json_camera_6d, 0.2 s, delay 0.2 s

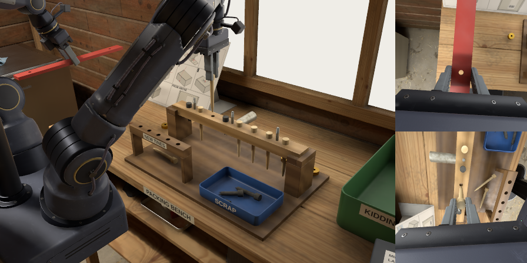R 41 -161 1087, 4 87 48, -55 42 -72, 16. L -422 -241 1293, 33 63 70, 72 31 -62, 36. Base. Camera 1492, -4 -87 -48
{"right": {"position": [0.041, -0.161, 1.087], "rotation": [0.833, 0.242, -0.498, -0.552, 0.420, -0.720], "gripper": 0.016}, "left": {"position": [-0.422, -0.241, 1.293], "rotation": [0.612, -0.707, 0.354, 0.720, 0.312, -0.621], "gripper": 0.036}, "base": [0.000, 0.000, 0.000]}

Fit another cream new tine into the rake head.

{"right": {"position": [0.041, -0.149, 1.092], "rotation": [0.833, 0.242, -0.498, -0.553, 0.422, -0.719], "gripper": 0.008}, "left": {"position": [-0.422, -0.241, 1.293], "rotation": [0.612, -0.707, 0.354, 0.720, 0.312, -0.620], "gripper": 0.024}, "base": [0.000, 0.000, 0.000]}
